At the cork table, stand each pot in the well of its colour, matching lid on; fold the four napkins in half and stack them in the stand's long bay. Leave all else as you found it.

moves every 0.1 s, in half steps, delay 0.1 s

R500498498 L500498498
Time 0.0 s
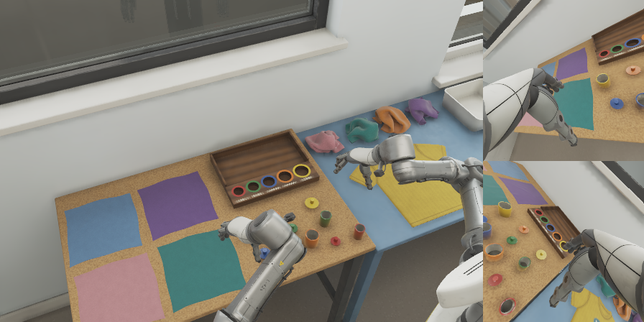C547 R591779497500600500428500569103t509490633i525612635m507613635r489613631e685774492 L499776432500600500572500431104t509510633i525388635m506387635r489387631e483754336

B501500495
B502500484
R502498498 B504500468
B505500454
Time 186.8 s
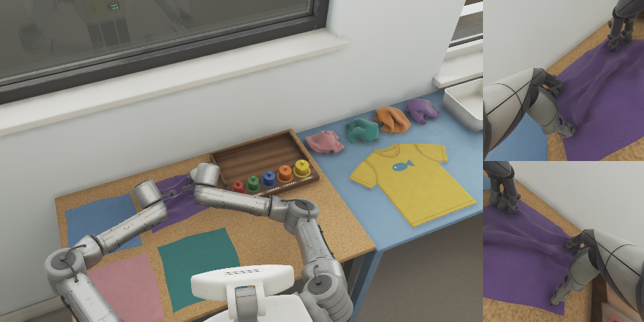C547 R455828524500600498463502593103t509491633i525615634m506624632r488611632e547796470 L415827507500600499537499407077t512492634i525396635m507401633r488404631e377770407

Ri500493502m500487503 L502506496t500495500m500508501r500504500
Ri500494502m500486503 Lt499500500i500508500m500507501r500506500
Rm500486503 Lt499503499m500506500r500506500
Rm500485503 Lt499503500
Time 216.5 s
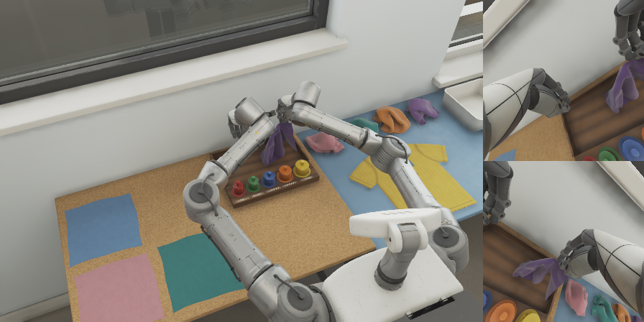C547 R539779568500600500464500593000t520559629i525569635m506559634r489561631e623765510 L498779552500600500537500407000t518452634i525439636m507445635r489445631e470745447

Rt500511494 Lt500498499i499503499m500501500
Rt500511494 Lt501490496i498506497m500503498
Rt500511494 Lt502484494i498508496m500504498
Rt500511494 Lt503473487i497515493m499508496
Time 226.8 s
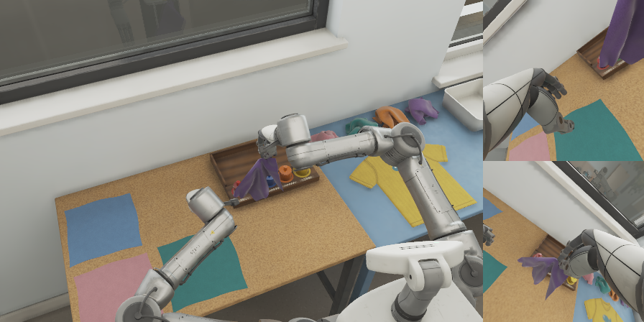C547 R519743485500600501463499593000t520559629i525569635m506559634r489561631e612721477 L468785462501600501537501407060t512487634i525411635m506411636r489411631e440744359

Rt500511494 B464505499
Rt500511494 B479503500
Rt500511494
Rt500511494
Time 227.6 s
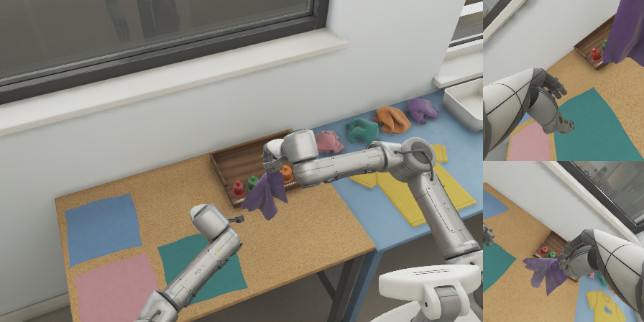C547 R522744473500600500463500593000t520559629i525569635m506559634r489561631e616722462 L471786451501600501537500407060t512487634i525411635m506411636r489411631e444744345

Rt500511494
Rt500511494
Rt500511494
Rt500511494
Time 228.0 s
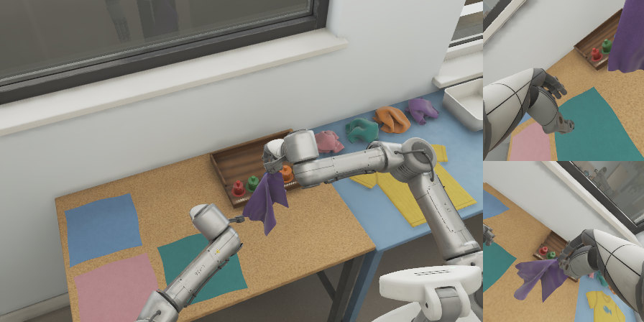C547 R522744473500600500463500593000t520559629i525569635m506559634r489561631e616722462 L471786451500600500537500407060t512487634i525411635m506411636r489411631e444744345

Rt500511494
Rt500511494
Rt500511494
Rt500511494
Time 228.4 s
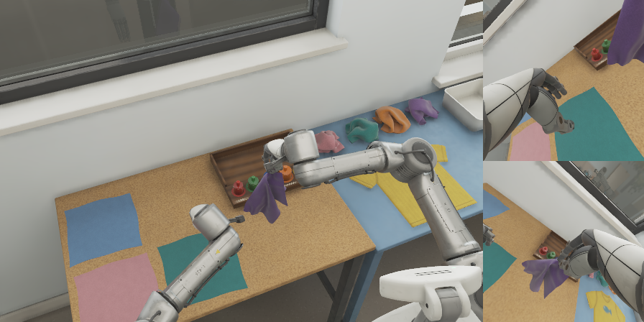C547 R522744473500600500463500593000t520559629i525569635m506559634r489561631e616721462 L471786450500600500537500407060t512487634i525411635m506411636r489411631e444744345

Rt500511494
Rt500511494
Rt500511494
Rt500511494
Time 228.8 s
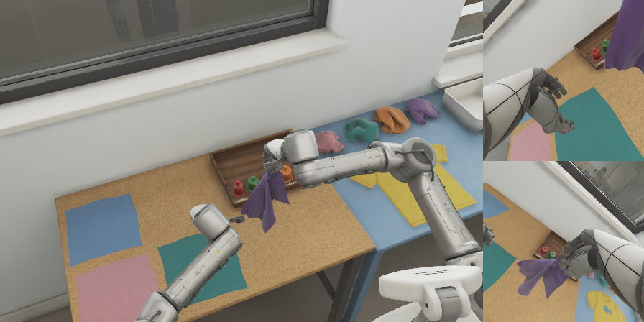C547 R522744473500600500463500593000t520559629i525569635m506559634r489561631e616721462 L471786451500600500537500407060t512487634i525411635m506411636r489411631e444744345

Rt500511494
Rt500511494
Rt500511494
Rt500511494
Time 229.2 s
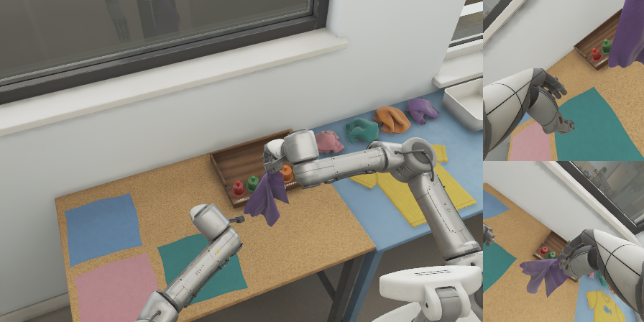C547 R522744473500600500463500593000t520559629i525569635m506559634r489561631e616721462 L471786451500600500537500407060t512487634i525411635m506411636r489411631e444744345

Rt500511494
Rt500511494
Rt500511494
Rt500511494
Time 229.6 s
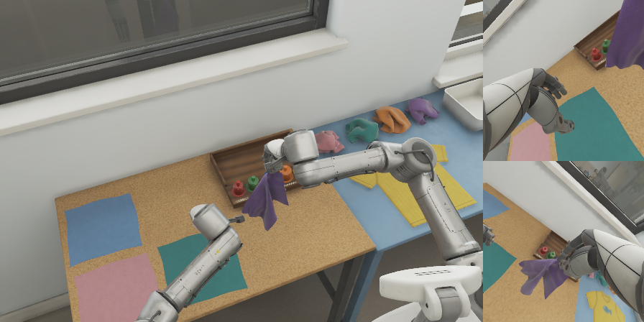C547 R522744473500600500463500593000t520559629i525569635m506559634r489561631e616721462 L471786451500600500537500407060t512487634i525411635m506411636r489411631e444744345

Rt500511494
Rt500511494
Rt500511494
Rt500511494
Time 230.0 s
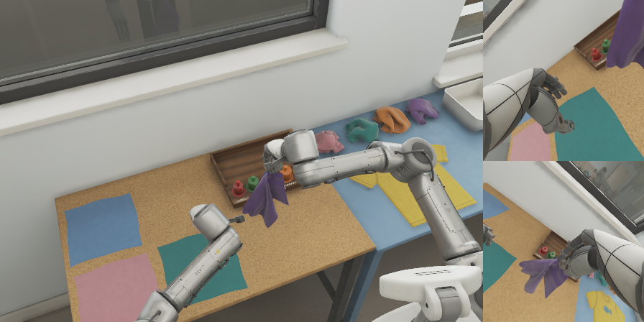C547 R522744473500600500463500593000t520559629i525569635m506559634r489561631e616721462 L471786451500600500537500407060t512487634i525411635m506411636r489411631e444744345

Rt500511494
Rt500511494
Rt500511494
Rt500511494
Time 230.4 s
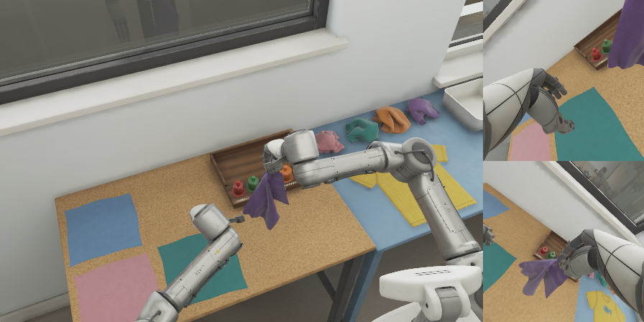C547 R522744473500600500463500593000t520559629i525569635m506559634r489561631e616722462 L471786451500600500537500407060t512487634i525411635m506411636r489411631e444744345

Rt500511494
Rt500511494
Rt500511494
Rt500511494
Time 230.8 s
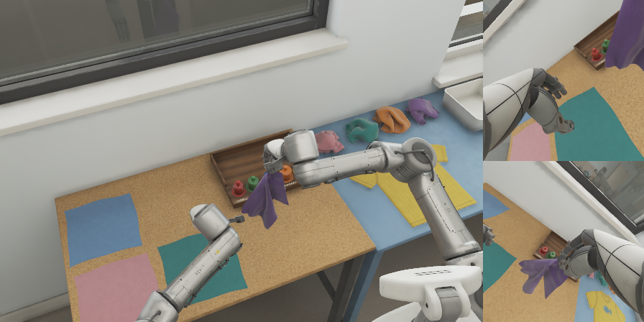C547 R522744473500600500463500593000t520559629i525569635m506559634r489561631e616722462 L471786451500600500537500407060t512487634i525411635m506411636r489411631e444744345

Rt500511494
Rt500511494
Rt500511494
Rt500511494
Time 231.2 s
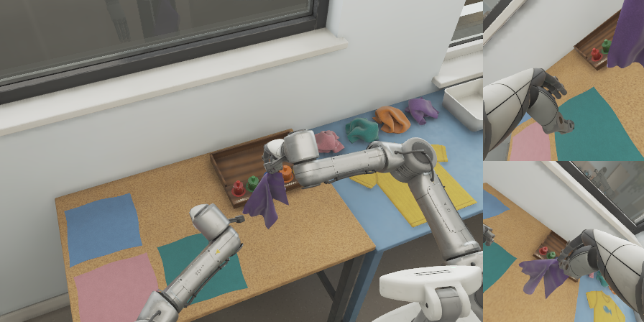C547 R522744473500600500463500593000t520559629i525569635m506559634r489561631e616721462 L471786451500600500537500407060t512487634i525411635m506411636r489411631e444744345

Rt500511494
Rt500511494
Rt500511494
Rt500511494
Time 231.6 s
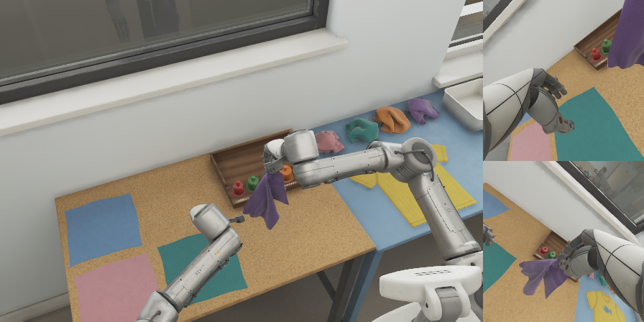C547 R522744473500600500463500593000t520559629i525569635m506559634r489561631e616721462 L471786451500600500537500407060t512487634i525411635m506411636r489411631e444744345

Rt500511494
Rt500511494
R502504498t500511494
R500512496t500511494
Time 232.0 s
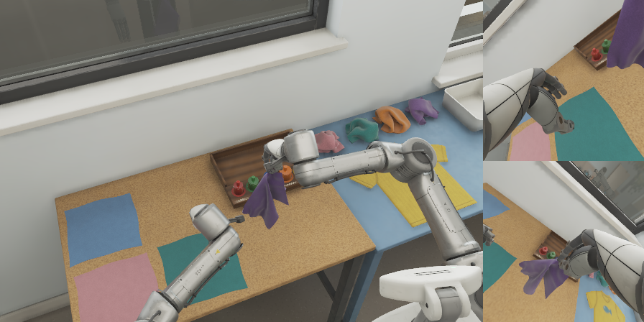C547 R522744473500600500463500593000t520559629i525569635m506559634r489561631e616721462 L471786451500600500537500407060t512487634i525411635m506411636r489411631e444744345

R498520496t500511494
R496526494t500511494
R494536492t500511494
R494544490t500511494
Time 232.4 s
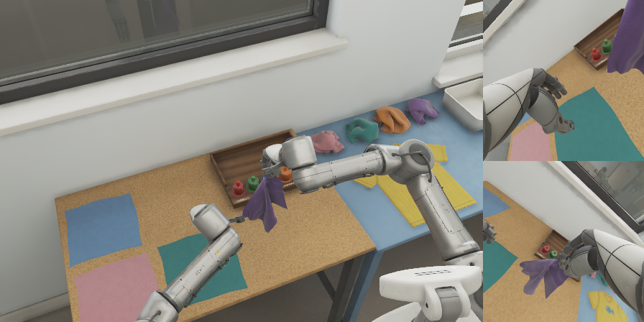C547 R521749472500600500463500593000t520559629i525569635m506559634r489561631e616724463 L471786451500600500537500407060t512487634i525411635m506411636r489411631e444744345

R492550490t500511494
R492550490t500511494
R496550492t500511494
R500548494t500511494
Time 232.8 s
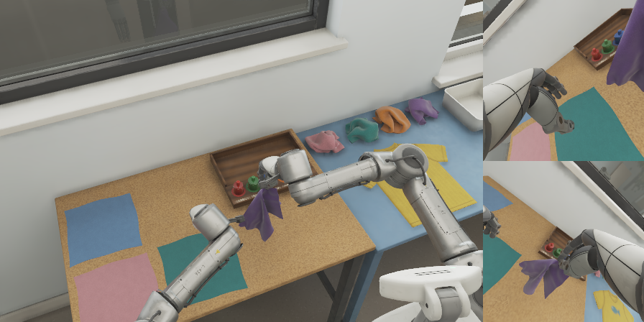C547 R518761471500600501463500593000t520559629i525569635m506559634r489561631e614732465 L471786451500600500537500407060t512487634i525411635m506411636r489411631e444744345

R512546500t500511494
R522542505t500511494e520524514
R534536511t500511494
R540532515t500511494
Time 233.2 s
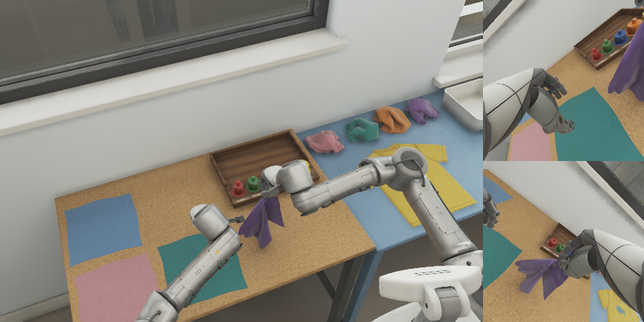C547 R521770471500600501463499593000t520559629i525569635m506559634r489561631e616736467 L471786451500600500537500407060t512487634i525411635m506411636r489411631e444744345

R542532515498500500500t500511494
R544532515t500511494
R544534515t500511494
R542532517t500511494
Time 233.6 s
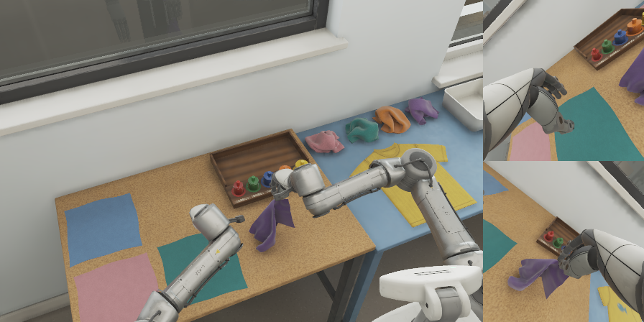C547 R530778475500600500463500593000t520559629i525569635m506559634r489561631e625741470 L471786451500600500537500407060t512487634i525411635m506411636r489411631e444744345

R542532517t500511494
R542534515t500511494
R542534515t500511494
R542536515t500511494e542522507
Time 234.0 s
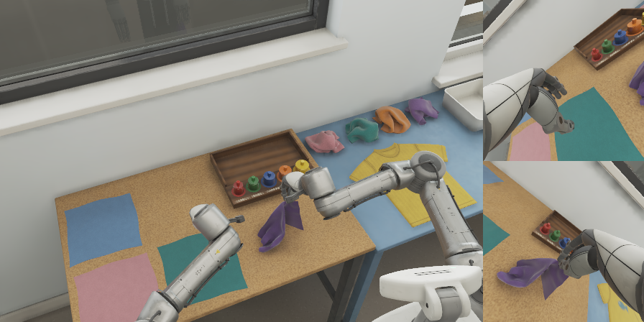C547 R540786479500600500463500593000t520559629i525569635m506559634r489561631e637748473 L471786451500600500537500407060t512487634i525411635m506411636r489411631e444744345

R542536513t500511494e540522505
R540534513t500511494e544520505
R540536515t500511494
R540536515t500511494
